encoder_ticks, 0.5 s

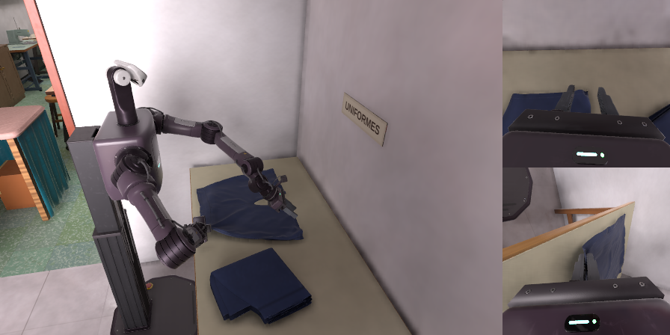R joints 52 58 -115 119 1 -4 -58, 284 -18 32, 15 80 -58, 0 59 81, 4. L joints 77 -2 -96 59 -38 -39 -56, 674 -128 147, 71 -17 -68, -20 -98 5, 44. Torso joints 778. Base. Camera 300 -1173 1033, 15 84 -52, 98 -19 -1
2640,2714,740,3406,2057,2003,1385,4,2924,2026,951,2724,1613,1601,1408,44,778,0,0,2048

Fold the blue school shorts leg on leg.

2700,2776,757,3510,1996,1970,1426,5,2931,2027,959,2730,1601,1601,1413,44,726,0,0,2048
